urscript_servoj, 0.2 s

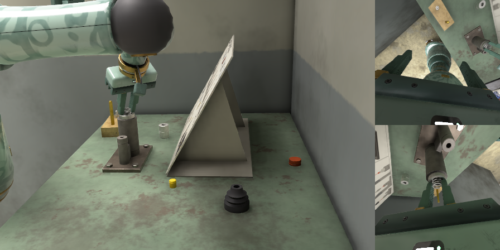R joints 104 53 -103 122 -98 61 -37, 423 -115 136, 4 50 -87, -100 8 0, 20. L joints 132 33 -98 112 156 -110 112, 396 115 306, 0 0 -100, 0 -100 0, 110. Torso joints 308. Base. Camera -6 -985 400, 55 78 -31, 81 -59 -5
servoj([1.8168, 0.9222, -1.7968, 2.1250, -1.7055, 1.0726, -0.6528]) # right
rq_move(209) # right
servoj([2.3084, 0.5811, -1.7075, 1.9496, 2.7195, -1.9182, 1.9554]) # left
rq_move(0) # left
set_torso([0.308])
set_base([0.000, 0.000, 0.0000])

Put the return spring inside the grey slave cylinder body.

servoj([1.8176, 0.9201, -1.7959, 2.1269, -1.7069, 1.0730, -0.6478]) # right
rq_move(219) # right
set_base([0.000, 0.000, 0.0003])
